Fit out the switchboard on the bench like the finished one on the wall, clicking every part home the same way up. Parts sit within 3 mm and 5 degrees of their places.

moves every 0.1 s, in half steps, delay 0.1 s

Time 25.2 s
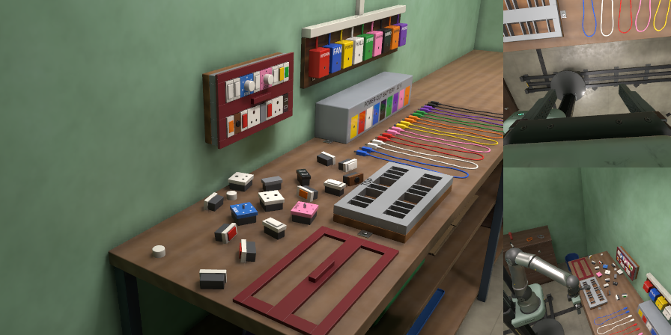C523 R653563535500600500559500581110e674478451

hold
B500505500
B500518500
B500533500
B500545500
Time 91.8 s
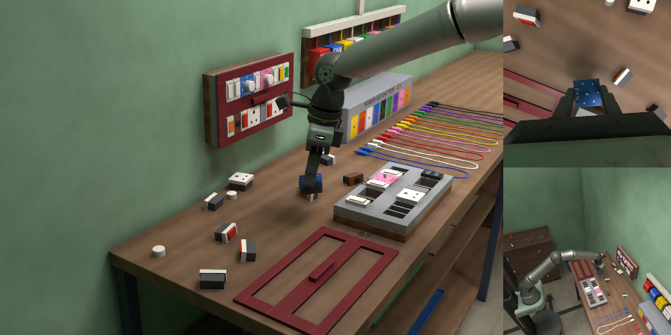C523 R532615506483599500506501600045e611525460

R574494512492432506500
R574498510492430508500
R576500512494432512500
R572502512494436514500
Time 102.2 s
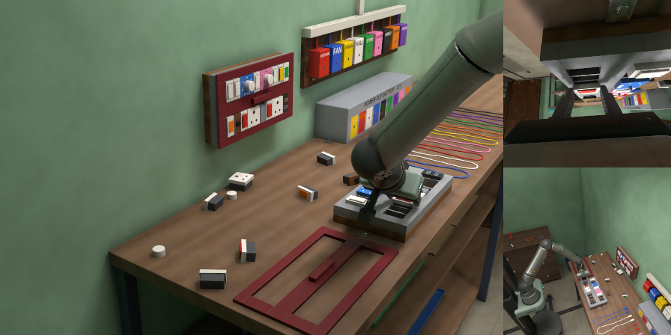C523 R579622498546563563419500559045e599518424

R500528502
hold
R500512500
R500496500
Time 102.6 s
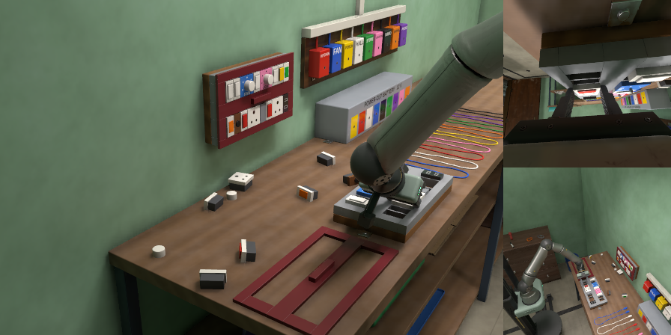C523 R579623498546562564419500559045e598519424

R500494500
R500492500
hold
hold
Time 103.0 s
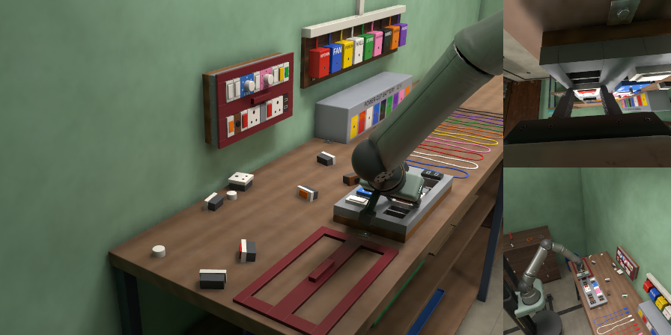C523 R579623498545564562419500559045e600518424

R500494500500500498510
R500496500
hold
R498498498500500500500
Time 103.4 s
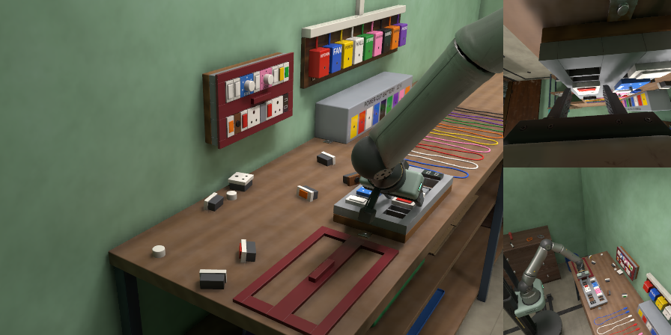C523 R579622499546564562419500559055e600518424

R490480494498500502500
R474466491494502508500
R448470511483508520500
R421484536473514531500
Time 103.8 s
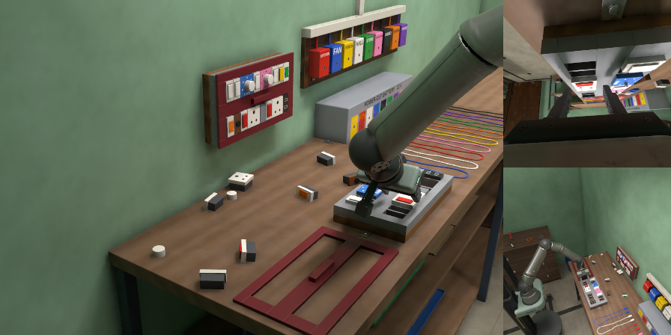C523 R576618497544566560420500559055e602516424

R408500553465516535500
R404510561463516537500
R402518565465516535500
R404518565467516531500
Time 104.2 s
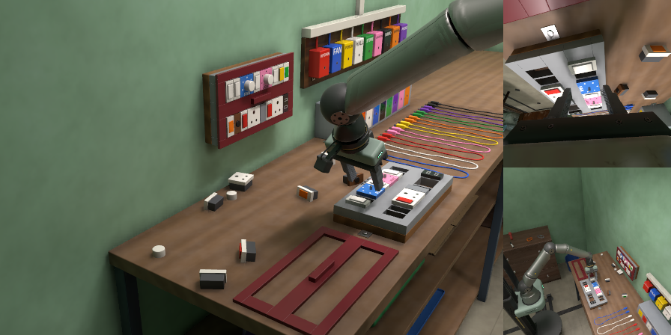C523 R557617507531588537428496569055e603520440

R408518561473514525500
R416518558479510519500
R429514548486506512500
R445510538492504506500
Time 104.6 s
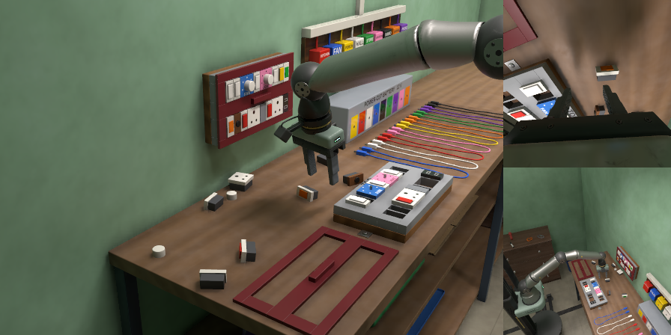C523 R536620521516598515436498577055e597541459

R467506519496502504500
hold
hold
hold
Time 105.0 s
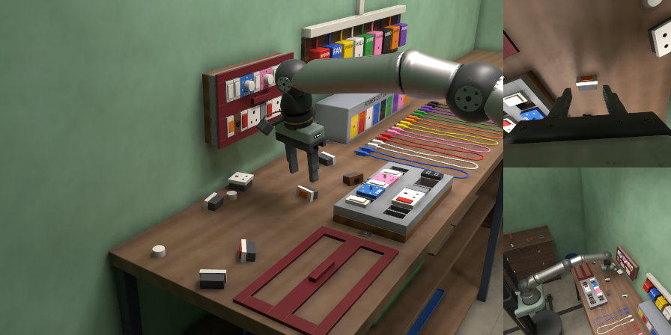C523 R529621526513599511437500578055e593557465

hold
hold
R500520502500500500503
R502540502
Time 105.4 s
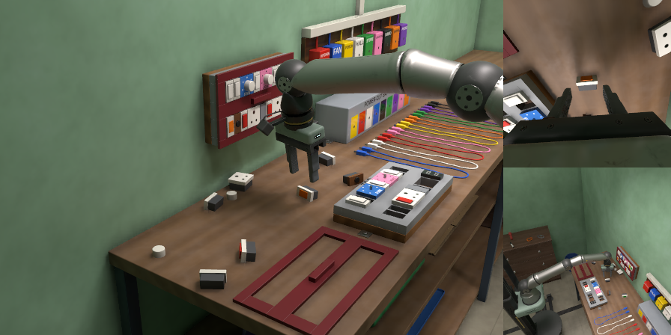C523 R529622526513599511437500578055e593557465

R504546502500498500500
R504538502
R502532502
R502526502
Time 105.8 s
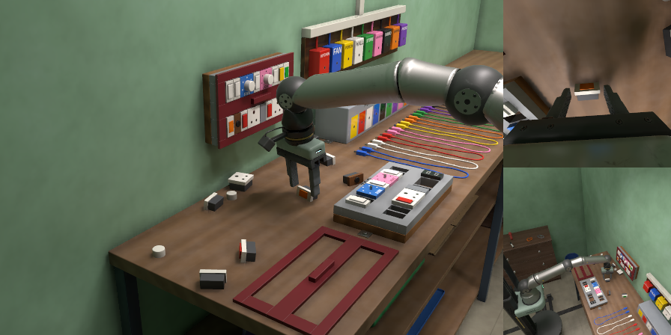C523 R530631526513599511437500577058e593559466

R502516502
R500510502
R500506500
hold
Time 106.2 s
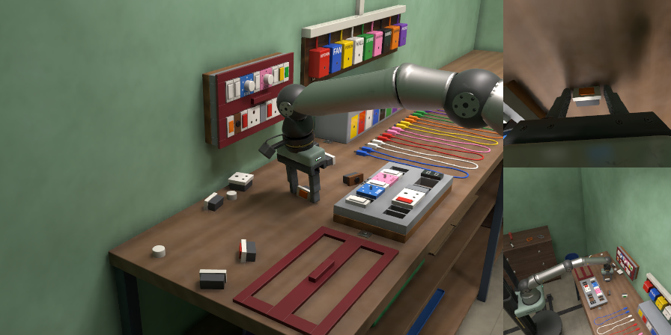C523 R530635527513599511437500577058e593560466

hold
R500500500500498498460
R500500500500498498460
R500500500500500500460
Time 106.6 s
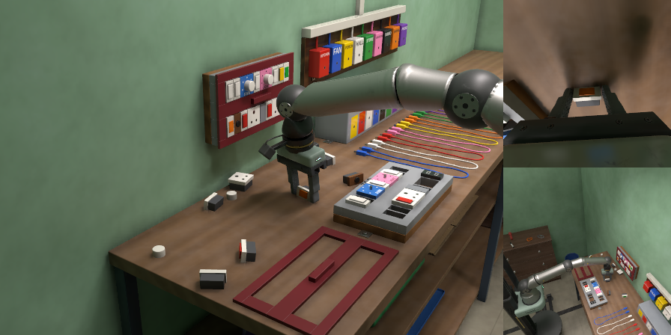C523 R530635526514598511436500577045e593561466

R500500500500500500490
R500498500500500500490
R500482500500496500490
R502468500500488502500
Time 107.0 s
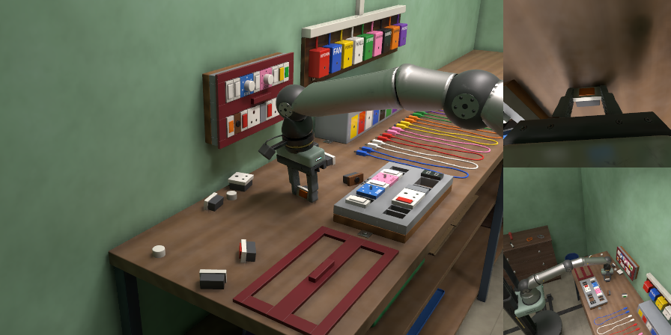C523 R530634526514598511436500577045e593561466

R506480500500474502500
R508502500500464500500
R504520500500472500500
R502526500500486500500
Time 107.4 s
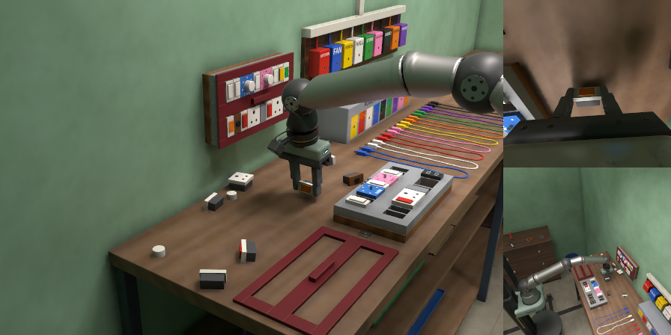C523 R531632527510599513422500562045e595554466

R500518500
hold
hold
R500502500500500500511
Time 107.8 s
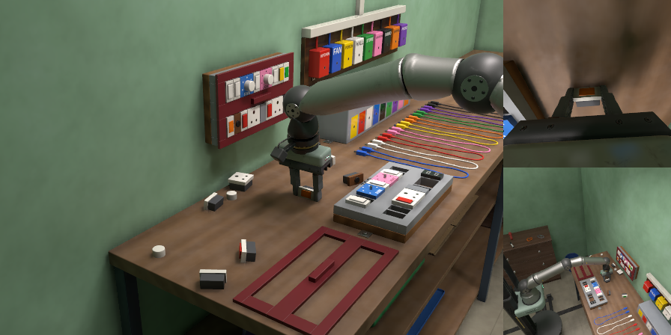C523 R531635527510599514419500559045e595554466

hold
hold
R500496500
R498480498502500498500
